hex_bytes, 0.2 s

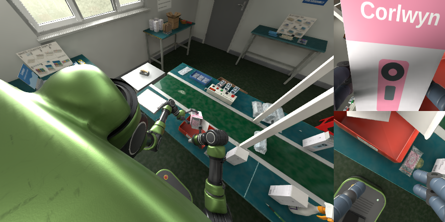R 211 708 249, 25 94 23, 97 -23 -11, 68, tips 0 -43 145, 12 42 147, -12 42 146. L 230 765 475, 99 8 -11, -13 80 -59, 65, tips 0 41 145, 12 -41 147, -12 -41 147. Base. Camera 946, 0 82 57, 100 0 0

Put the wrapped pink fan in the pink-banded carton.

78E89792C76686468075D8008008008008008008008008007C97E47F17F07EA74899D800800800800800800800800800800800800
